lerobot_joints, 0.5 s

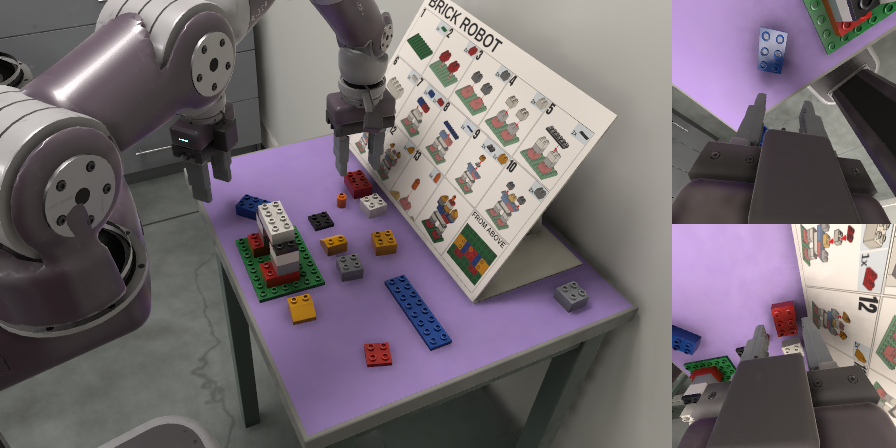R joints -26 79 -18 74 0 44 -50, 536 41 54, 0 1 -100, 97 -26 0, 46. L joints -17 25 39 115 2 0 -42, 313 111 61, 0 0 -100, -85 -53 0, 45. Torso joints 751. Base. Camera 40 -610 649, 43 61 -67, 83 -56 2
{"right_j1.pos": -25.6, "right_j2.pos": 79.3, "right_j3.pos": -17.8, "right_j4.pos": 74.4, "right_j5.pos": 0.5, "right_j6.pos": 43.7, "right_j7.pos": -49.9, "right_grip.pos": 48, "left_j1.pos": -17.4, "left_j2.pos": 25.3, "left_j3.pos": 38.9, "left_j4.pos": 115.5, "left_j5.pos": 1.8, "left_j6.pos": 0.1, "left_j7.pos": -42.2, "left_grip.pos": 48, "t1.pos": 751.1, "forward.pos": 0.0, "left.pos": 0.0, "turn_left.pos": 0.0}

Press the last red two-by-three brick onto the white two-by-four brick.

{"right_j1.pos": -25.4, "right_j2.pos": 82.1, "right_j3.pos": -16.7, "right_j4.pos": 72.4, "right_j5.pos": 0.5, "right_j6.pos": 41.9, "right_j7.pos": -50.2, "right_grip.pos": 48, "left_j1.pos": -17.4, "left_j2.pos": 25.1, "left_j3.pos": 39.2, "left_j4.pos": 115.3, "left_j5.pos": 1.8, "left_j6.pos": 0.2, "left_j7.pos": -42.3, "left_grip.pos": 48, "t1.pos": 751.1, "forward.pos": 0.0, "left.pos": 0.0, "turn_left.pos": 0.0}
